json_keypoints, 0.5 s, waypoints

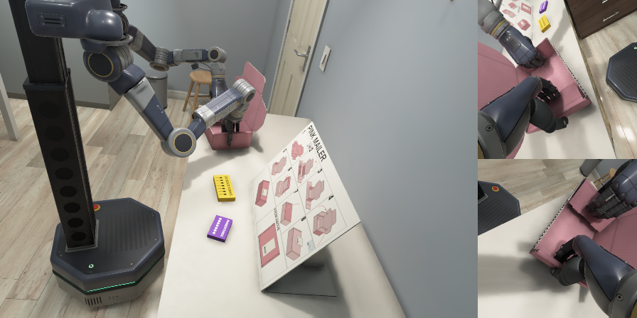R 491 -133 32, 2 -33 -94, -3 94 -33, 5, tips 16 35 123, 21 54 123, 5 56 124, -12 54 121, -28 56 109. L 486 82 63, 0 16 -99, -2 99 16, 47, tips 15 -15 124, 21 -77 125, 4 -77 125, -13 -78 121, -28 -80 109. Base. Camera 117 -1091 660, 34 75 -56, 94 -32 15
{"right": {"points": [489.1, -93.6, 145.6, 491.7, -145.1, 36.6, 490.9, -121.7, 28.3], "thumb": [15.7, 35.3, 123.1], "index": [20.9, 54.3, 123.1], "middle": [4.6, 56.0, 124.5], "ring": [-12.1, 54.0, 120.9], "little": [-27.8, 56.0, 109.4]}, "left": {"points": [486.1, 63.3, 181.5, 485.9, 115.2, 68.3, 486.9, 49.3, 57.8], "thumb": [14.9, -15.4, 124.3], "index": [21.0, -77.3, 125.2], "middle": [3.8, -76.9, 125.2], "ring": [-12.8, -77.9, 121.3], "little": [-27.6, -79.6, 109.4]}, "base": [0.0, 0.0, 0.000]}

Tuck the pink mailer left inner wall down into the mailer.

{"right": {"points": [489.6, -93.2, 139.7, 491.1, -144.3, 30.6, 490.6, -125.2, 23.5], "thumb": [19.7, 71.4, 105.0], "index": [19.2, 30.4, 109.3], "middle": [4.7, 53.8, 124.0], "ring": [-11.6, 49.6, 119.2], "little": [-27.7, 56.0, 109.4]}, "left": {"points": [487.0, 60.1, 162.2, 486.5, 118.1, 54.6, 487.2, 73.6, 40.8], "thumb": [15.9, -30.1, 123.4], "index": [21.0, -67.4, 124.8], "middle": [4.3, -75.0, 125.3], "ring": [-11.9, -68.0, 121.6], "little": [-27.7, -70.5, 109.4]}}
